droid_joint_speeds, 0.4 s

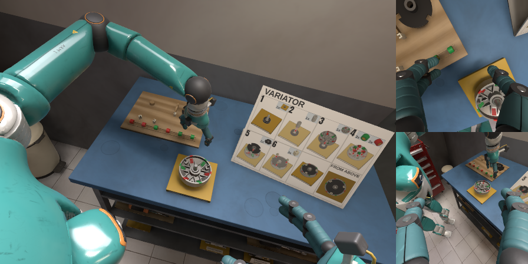R joints 64 52 -16 99 125 -90 50, 403 -97 330, -25 83 -50, 97 25 -5, 126, tips 0 -75 146, 12 74 147, -12 74 147. L joints 89 72 -83 106 -100 78 -14, 497 297 105, 20 16 -97, 35 -93 -8, 83, tips 0 54 146, 12 -47 147, -12 -46 147. Torso joints 480. Base. Camera 217 -133 687, 37 55 -75, 90 -41 14

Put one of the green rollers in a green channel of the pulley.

[0.00, 0.00, 0.00, 0.01, 0.00, 0.00, 0.01, 0.00, 0.000, 0.000, 0.000, 0.000, 0.000, 0.000, 0.000, 0.000, 0.000, -0.11, -0.14, -0.16, -0.48, 0.00, -0.09, -0.08, 0.57, 0.000, -0.026, 0.000, 0.000, 0.034, 0.000, 0.000, 0.035, 0.000, -0.001, 0.000, 0.000, 0.000]
